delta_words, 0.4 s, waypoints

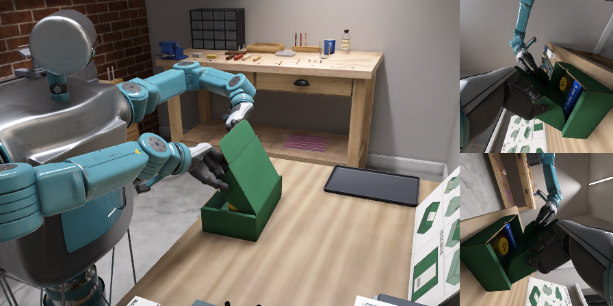R -26 426 827, 66 74 12, 20 -33 92, 0, tips 14 28 124, 20 42 123, 4 43 123. L 36 425 983, 40 74 -55, 48 34 81, 0, tips 15 -27 124, 20 -42 122, 5 -42 123. Base. Camera 563, -2 40 92, 100 4 0

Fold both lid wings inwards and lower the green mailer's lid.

R left 18 down 33 away 7 tipnear 5 ccw 4 tipright 16t502517495i499490495m500498499 L left 17 down 35 away 8 tipnear 7 cw 4 tipright 15t502483496i500510495m500502499 B500500500
